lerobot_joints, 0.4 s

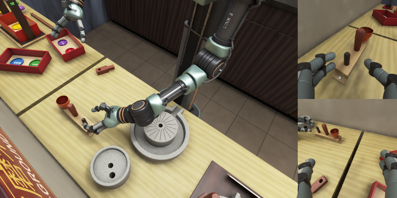R joints -13 44 110 74 -44 51, 510 -281 982, 63 53 -57, 64 -77 0, 126, tips 0 -75 146, 12 74 147, -12 74 147. L joints 8 3 75 61 -48 17, 603 112 870, 63 -62 -47, -70 -71 0, 58, tips 0 43 146, 12 -32 147, -12 -32 147. Torso joints 811. Base. Camera 629 511 1491, -36 -46 -81, -82 58 4
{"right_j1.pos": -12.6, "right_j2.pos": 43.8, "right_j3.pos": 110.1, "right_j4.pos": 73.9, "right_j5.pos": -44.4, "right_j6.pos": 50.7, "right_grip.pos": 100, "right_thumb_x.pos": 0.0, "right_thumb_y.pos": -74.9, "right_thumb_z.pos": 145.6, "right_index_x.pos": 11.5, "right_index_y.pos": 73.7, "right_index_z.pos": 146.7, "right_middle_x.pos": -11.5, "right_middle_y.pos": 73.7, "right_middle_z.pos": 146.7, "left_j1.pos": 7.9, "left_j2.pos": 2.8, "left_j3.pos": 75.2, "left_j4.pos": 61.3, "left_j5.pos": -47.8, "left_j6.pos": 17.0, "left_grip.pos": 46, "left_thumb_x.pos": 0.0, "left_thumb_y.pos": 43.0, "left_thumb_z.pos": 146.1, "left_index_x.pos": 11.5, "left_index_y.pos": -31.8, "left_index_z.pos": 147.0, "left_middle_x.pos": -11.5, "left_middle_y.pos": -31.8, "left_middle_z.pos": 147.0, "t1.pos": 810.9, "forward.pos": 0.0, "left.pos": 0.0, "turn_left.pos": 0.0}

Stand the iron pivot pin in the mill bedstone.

{"right_j1.pos": -12.7, "right_j2.pos": 43.9, "right_j3.pos": 110.0, "right_j4.pos": 74.0, "right_j5.pos": -44.4, "right_j6.pos": 50.6, "right_grip.pos": 100, "right_thumb_x.pos": 0.0, "right_thumb_y.pos": -74.9, "right_thumb_z.pos": 145.6, "right_index_x.pos": 11.5, "right_index_y.pos": 73.6, "right_index_z.pos": 146.8, "right_middle_x.pos": -11.5, "right_middle_y.pos": 73.6, "right_middle_z.pos": 146.8, "left_j1.pos": 7.9, "left_j2.pos": 2.8, "left_j3.pos": 75.0, "left_j4.pos": 61.2, "left_j5.pos": -47.7, "left_j6.pos": 16.9, "left_grip.pos": 32, "left_thumb_x.pos": 0.0, "left_thumb_y.pos": 32.4, "left_thumb_z.pos": 145.1, "left_index_x.pos": 11.5, "left_index_y.pos": -26.1, "left_index_z.pos": 146.0, "left_middle_x.pos": -11.5, "left_middle_y.pos": -26.1, "left_middle_z.pos": 146.0, "t1.pos": 810.9, "forward.pos": 0.1, "left.pos": -0.1, "turn_left.pos": 0.0}
